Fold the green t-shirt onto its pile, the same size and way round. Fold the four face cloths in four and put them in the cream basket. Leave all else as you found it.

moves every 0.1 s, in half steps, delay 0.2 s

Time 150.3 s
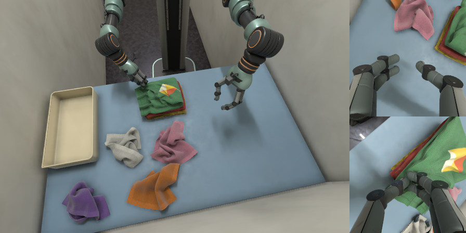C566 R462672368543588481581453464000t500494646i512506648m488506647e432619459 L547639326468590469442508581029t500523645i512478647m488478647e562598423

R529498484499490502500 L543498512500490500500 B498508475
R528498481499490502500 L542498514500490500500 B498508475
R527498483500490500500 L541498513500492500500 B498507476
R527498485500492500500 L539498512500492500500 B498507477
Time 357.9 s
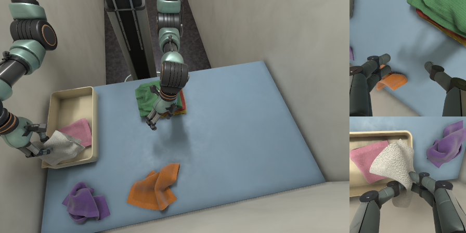C566 R392640282504599484518484403003t500489644i512508645m488509646e384600369 L488652312478595478574531560061t500539646i512462647m488462647e496616402

R510492453492500498500
R509494450492500498500
R510496453494502499500
R506496472496502500500
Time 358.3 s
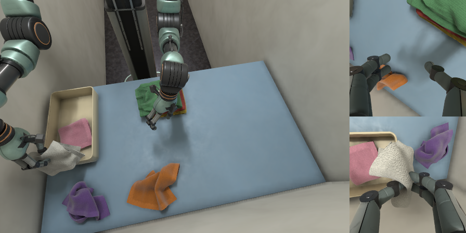C566 R393639272505598480519479404003t500489644i512508645m488509646e385593363 L488652312478595478574531560061t500539646i512462647m488462647e496616402

hold
R500496504498500499500
hold
hold
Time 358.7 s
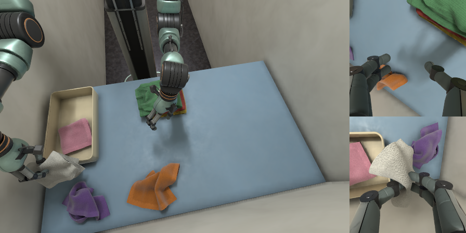C566 R395639265505597477518476405003t500489644i512508645m488509646e386587358 L488652312478595478574531560061t500539646i512462647m488462647e496616402

hold
hold
hold
hold
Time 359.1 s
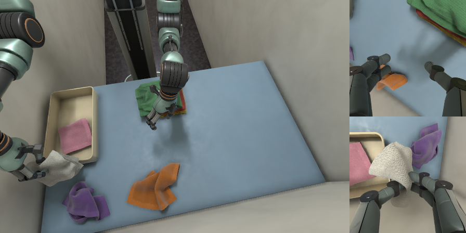C566 R395639265506597476518476405003t500489644i512508645m488509646e386587359 L488652312478595478574531560061t500539646i512462647m488462647e496616402

hold
hold
hold
hold
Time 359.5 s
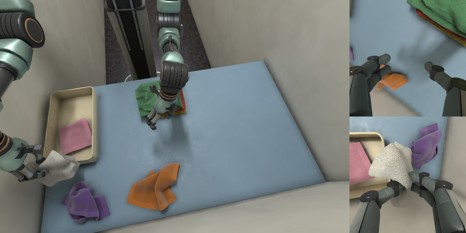C566 R395639265506597476518476405003t500489644i512508645m488509646e386587359 L488652312478595478574531560061t500539646i512462647m488462647e496616402

hold
hold
hold
hold
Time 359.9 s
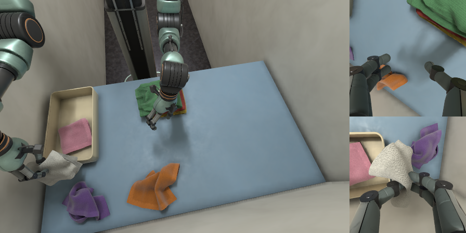C566 R395639265506597476518476405003t500489644i512508645m488509646e386587359 L488652312478595478574531560061t500539646i512462647m488462647e496616402

hold
hold
hold
hold
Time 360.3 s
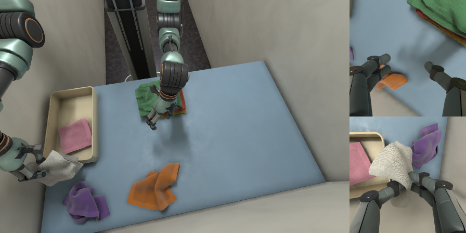C566 R395639265506597476518476405003t500489644i512508645m488509646e386587359 L488652312478595478574531560061t500539646i512462647m488462647e496616402

hold
hold
R502500488498500499500
R505504473494500499500
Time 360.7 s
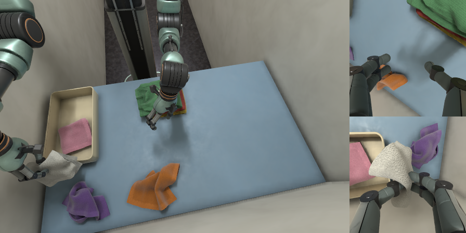C566 R395639265506597476518476405003t500489644i512508645m488509646e386587359 L488652312478595478574531560061t500539646i512462647m488462647e496616402

R507506467492500498500
R507510474494502499500
R504510484494502499500
R502512492494500499500
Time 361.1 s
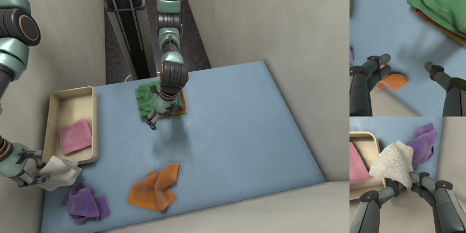C566 R396640260507596474518473406003t500489644i512508645m488509646e386582356 L488652312478595478574531560061t500539646i512462647m488462647e496616402

R500514500494500499500
R500518504495500497500
R500524509496500498500
R497524510496500500500
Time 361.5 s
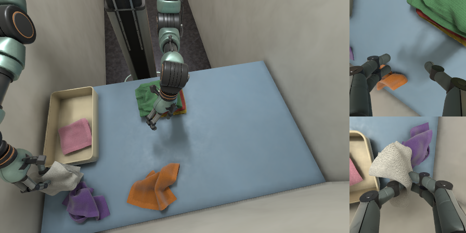C566 R396643257507595470518469407003t500489644i512508645m488510646e386580354 L488652312478595478574531560061t500539646i512462647m488462647e496616402

R498526512
R499524515496502498500
R497520519495502497500
R496520523492500498500
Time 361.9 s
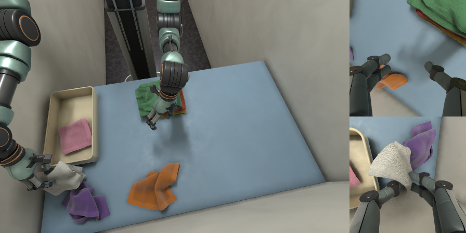C566 R396649258508594468518467407003t500489644i512509645m488510646e386584357 L488652312478595478574531560061t500539646i512462647m488462647e496616402

R495520529492500498500
R492518535494500499500
R492518539494500499500
R493516542492500498500
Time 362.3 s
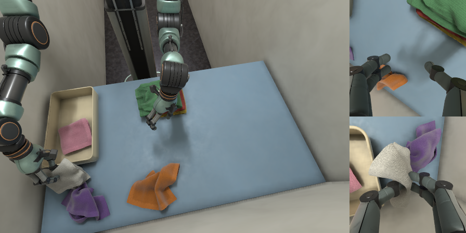C566 R396654262509593463517462409003t500490643i512509645m488510646e385594363 L488652312478595478574531560061t500539646i512462647m488462647e496616402

R494516540492502498500
R492516539494502499500
R494514536494500499500
R493512533
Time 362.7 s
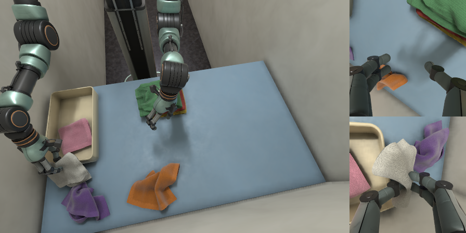C566 R394658270510590459517458411003t500490643i512509646m488510646e383605374 L488652312478595478574531560061t500539646i512462647m488462647e496616402

R494512531496500498500
R493514533
R495514534498500499500
R494512536496500498500
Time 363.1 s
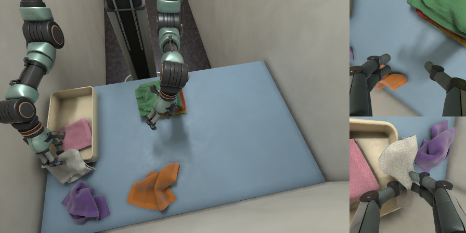C566 R392661277511589456516454412003t500490643i512509646m488510646e381611383 L488652312478595478574531560061t500539646i512462647m488462647e496616402

R493510533
R493512533496500500500
R493510533
R495510534
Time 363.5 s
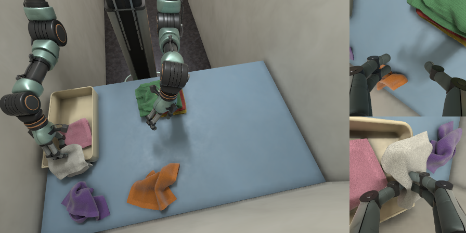C566 R391664284512588454516453413003t500490643i512509646m488510646e379615390 L488652312478595478574531560061t500539646i512462647m488462647e496616402

R494508531496500498500
R494510531
R497504519
hold
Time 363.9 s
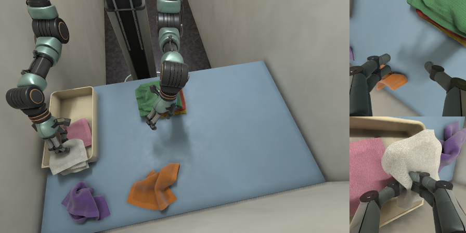C566 R390667290512587452516451414003t500490643i512509646m488510646e378618398 L488652312478595478574531560061t500539646i512462647m488462647e496616402

R501498503
hold
hold
hold
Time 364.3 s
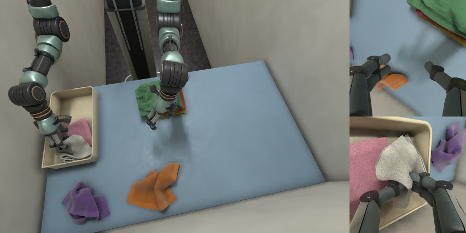C566 R389668292512587452516450415003t500490643i512509646m488510646e377619400 L488652312478595478574531560061t500539646i512462647m488462647e496616402

hold
hold
R498502512
R494506524500502500500
R492508527502502501500
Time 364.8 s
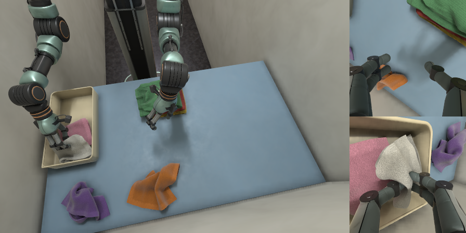C566 R389668292512587452516450415003t500490643i512509646m488510646e377619400 L488652312478595478574531560061t500539646i512462647m488462647e496616402

R492508527
R495508527502500501500
R494508528
R495506527502500501500
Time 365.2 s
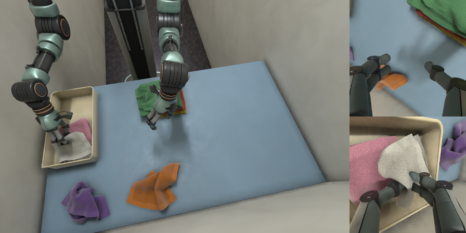C566 R388670298512587453516451414003t500490643i512509646m488510646e376620405 L488652312478595478574531560061t500539646i512462647m488462647e496616402

R495506527
R495506525503500499500
R494506524
R494506524502500501500
